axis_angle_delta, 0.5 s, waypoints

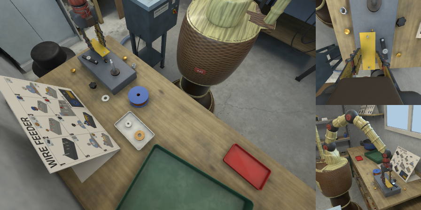R 325 -530 883, 0 -1 -100, 95 -32 0, 47. Camera 748 3 1438, -40 -17 -90, -43 90 2

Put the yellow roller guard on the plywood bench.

position: 0.5 2.0 4.5; rotation: -0.45 -0.33 -0.83 0.5; gripper: 3.9
